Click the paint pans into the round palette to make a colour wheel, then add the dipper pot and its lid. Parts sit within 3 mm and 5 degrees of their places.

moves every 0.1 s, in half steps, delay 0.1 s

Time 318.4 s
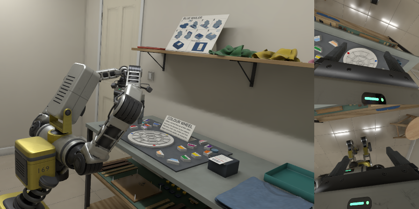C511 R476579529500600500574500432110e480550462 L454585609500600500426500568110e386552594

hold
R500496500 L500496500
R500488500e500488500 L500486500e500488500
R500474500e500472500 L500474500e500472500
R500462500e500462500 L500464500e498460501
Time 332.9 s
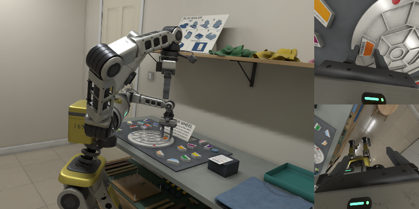C511 R511539482500600500499500400110e464510434 L525635651500600500406500533056e453575660

L515484460500486500500
L528492433500478500500
L539494412500470500500
L544498400500466500500
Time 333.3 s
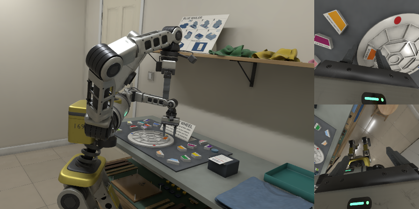C511 R511539482500600500499500400110e464510434 L530632637500600500402500518056e462571660

L543500398500466500500
L543500398499466498500
L543500398499464498500
L543500396498464501500
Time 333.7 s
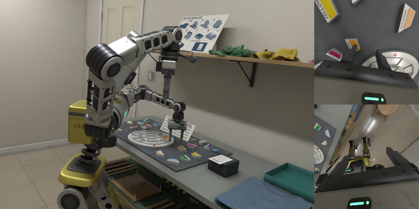C511 R511539482500600500499500400110e464510434 L540632615500600501400500492056e481565655

L545502397498464501500e592476452
L542510402499466498500e586476446
L538520410499468498500
L530526431499476498500
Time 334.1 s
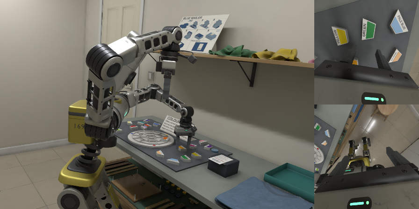C511 R511539482500600500499500400110e464510434 L549634594500600500406500467056e500561643

L520528455500484500500
L510518478
hold
hold
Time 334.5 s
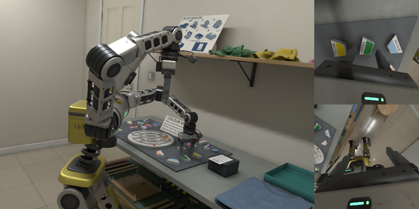C511 R511539482500600500499500400110e464510434 L552638587500600500408500460056e506562638

hold
hold
hold
L499500502
hold
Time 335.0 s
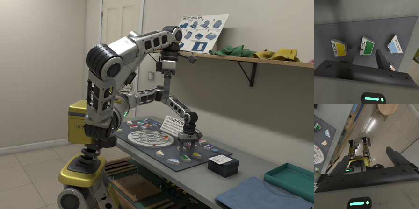C511 R511539482500600500499500400110e464510434 L551638588500600500408500461056e506562639

hold
hold
L498516501500498500500
L499530502
L499528502
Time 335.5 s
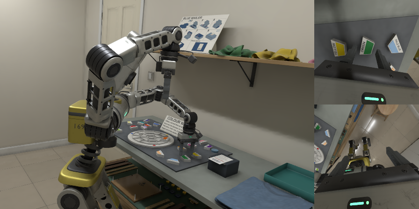C511 R511539482500600500499500400110e464510434 L551640588500600500408500460056e506564639

L500518500
L500510500
hold
hold
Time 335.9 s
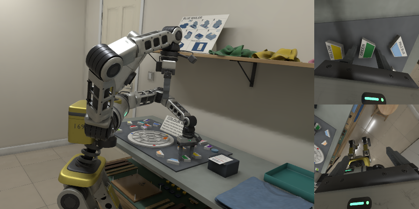C511 R511539482500600500499500400110e464510434 L551644588500600500408500460056e506565639

L500500500498500501460
L500500500498500501460
L500500500500500500460
L500500500500500500490
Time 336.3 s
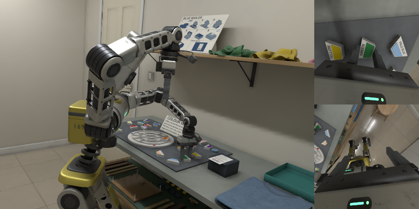C511 R511539482500600500499500400110e464510434 L551644588500600500408500460037e506565639

L500500500500500500490
L500500500500500500490
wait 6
L499500498
hold
hold
hold
L500476500
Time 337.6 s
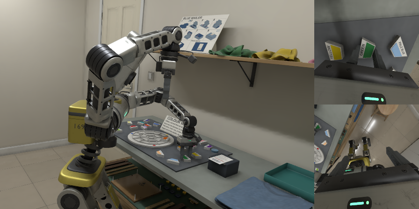C511 R511539482500600500499500400110e464510434 L551644588500600500408500460037e506565639

L497454503
L489448520500492500500
L478454540500484500500
L461466568500474500500
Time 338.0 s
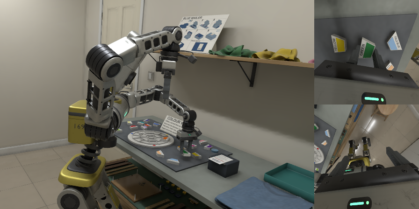C511 R511539482500600500499500400110e464510434 L549634592500600499411500454037e500562643

L449478588500466500500
L442490600500460500500e402514556
L441498605501458502500
L439500605501460502500
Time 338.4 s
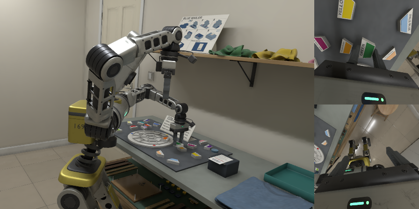C511 R511539482500600500499500400110e464510434 L537631613500600499427500431037e479565656

L439500605501460502500
L440500603502460499500
L440500603502458499500
L441500605501458502500
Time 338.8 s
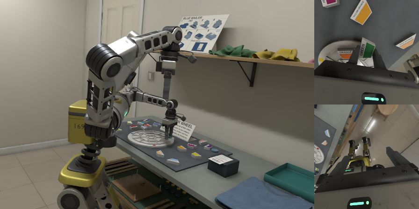C511 R511539482500600500499500400110e464510434 L523631635501600499452500412037e455574660

L442500607501460502500e419538493
L441500605501460502500e428538488
L439500603501460502500e437532485
L439502605502460499500e447526484
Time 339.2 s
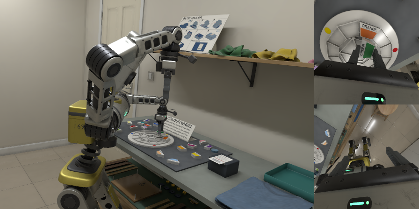C511 R511539482500600500499500400110e464510434 L510631658500600498481498402037e438582658

L441502605502460499500e456518486
L444502600500460500500e468510489
L448502592501464502500e479506492
L460504570502472501500e488504495
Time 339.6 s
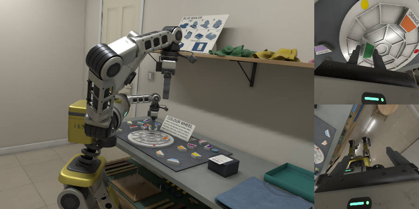C511 R511539482500600500499500400110e464510434 L498632680500600498510498401037e431585655

L476506547502482499500e493500498
L488514522502492499500e498504499
L496520507
L502514499
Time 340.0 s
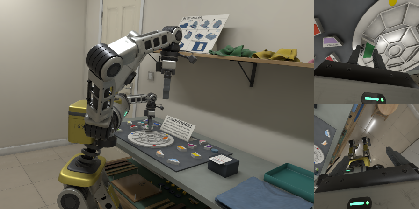C511 R511539482500600500499500400110e464510434 L494634686501600499518499402037e430586654

hold
hold
hold
L500510500
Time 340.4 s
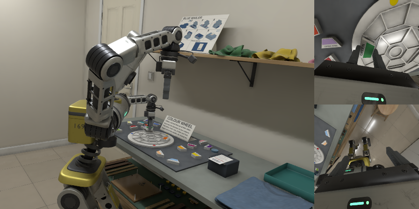C511 R511539482500600500499500400110e464510434 L494635686501600499518499402037e430586654

L498520501
L498522501
L500518500
L500520500
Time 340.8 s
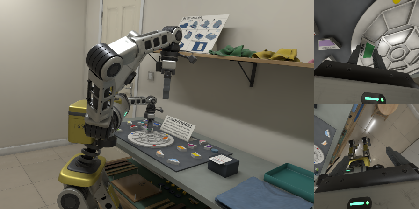C511 R511539482500600500499500400110e464510434 L494639686500600499518499402037e429586654

L500522500
L500524500
L500532500
L500534500
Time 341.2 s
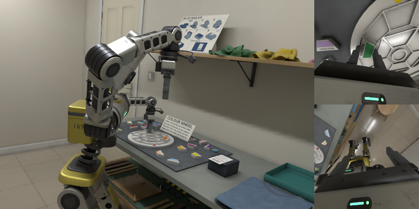C511 R511539481500600500499500400110e464510434 L494641686501600500518500402037e429585654

L500530500
L500514500e497512497
L500498500
L500494500
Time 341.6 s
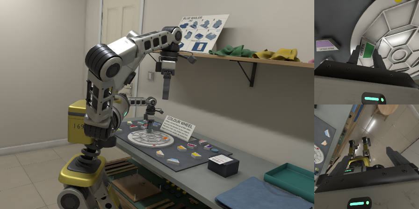C511 R511539482500600500499500400110e464510434 L494641686501600500518500402037e429587654

hold
hold
hold
L502494499498500501510
L502494499498500501509
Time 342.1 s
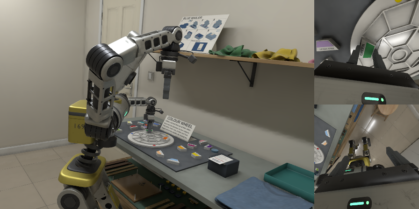C511 R511538482500600500499500400110e464510434 L494640686501600500518500402045e429586654

hold
hold
hold
hold
L498480501
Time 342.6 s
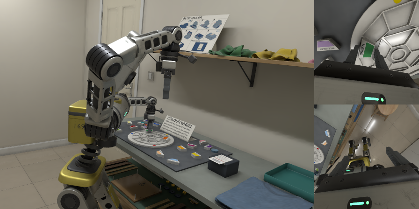C511 R511539482500600500499500400110e464510434 L494640686500600499518499402046e429586654

L501462498500500500510
L514464483500506500500
L530480466500514500500
L550490444500524500500
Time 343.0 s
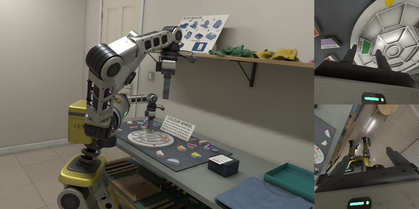C511 R511539482500600500499500400110e464510434 L497633682500600499513499401056e431585655

L567494424500532500500e539490514
L577496413500536500500e553486516
L578498411500538500500e559478516
L578500411500538500500
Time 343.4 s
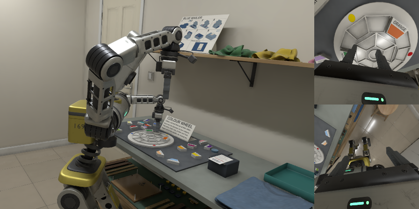C511 R511539482500600500499500400110e464510434 L513632665500600500487500401056e441581658

L578500411500538500500
L579500412500538500500
L578500411499538498500
L580500410498538499500
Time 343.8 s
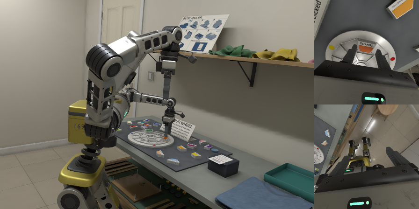C511 R511539482500600500499500400110e464510434 L530632645500600500459500409056e460572660

L578500411498538501500
L579500412500538500500
L579500412499538498500e600466465
L578500411499538498500e599470454
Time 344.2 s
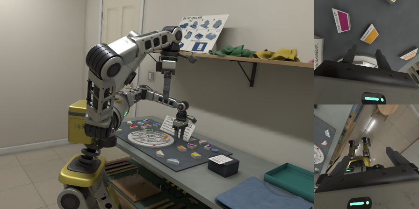C511 R511539482500600500499500400110e464510434 L547632626499600500435500424056e483564654

L579500412499536498500e598474444
L575510415500536500500
L569518422500534500500
L553528439499526498500
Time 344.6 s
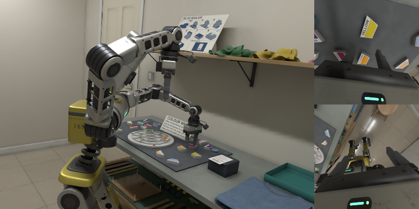C511 R511539482500600500499500400110e464510434 L564634607499600500417499445056e503561641

L534528461499516498500
L518518482499508498500
hold
L500500500
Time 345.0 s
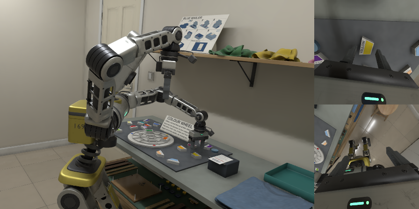C511 R511539482500600500499500400110e464510434 L568638602500600500413500451056e508563636

hold
L500502500
L499514502
L497528505500498500500
